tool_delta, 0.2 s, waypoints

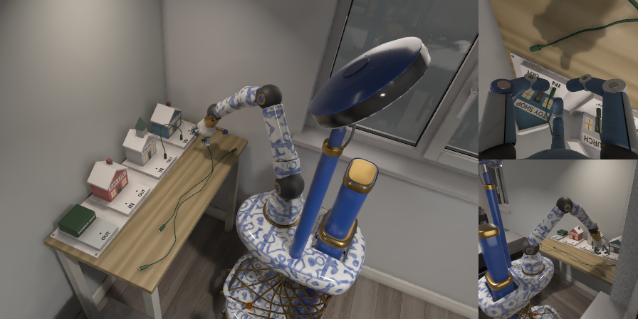R -85 1175 1391, -26 89 36, -59 15 -80, 30, tips 0 -23 133, 19 11 132, -20 11 132. Base. Camera 1277, 6 68 73, 100 -9 0

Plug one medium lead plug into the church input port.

R503484510505502483501t500500500i500500500m500500500 B500500500
